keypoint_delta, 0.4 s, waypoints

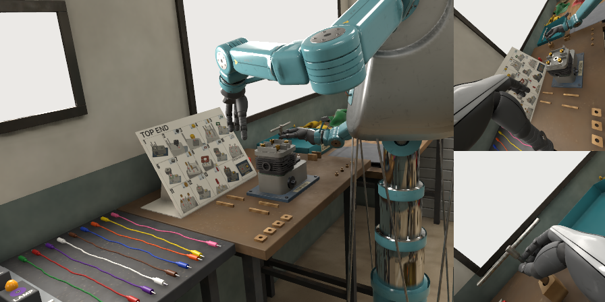R 195 397 1611, -98 0 -21, -21 0 98, 7, tips 15 35 125, 21 58 125, 4 57 126. L 8 222 1001, 0 100 0, 20 0 -98, 96, tips 15 12 123, 24 -106 124, 6 -106 125. Base. Camera 498, -3 26 96, 99 10 0

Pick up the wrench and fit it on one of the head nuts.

R500500500498500507501500493t502518493i499491496m500494497 Lt500500500i500500500m500500500 B500500500
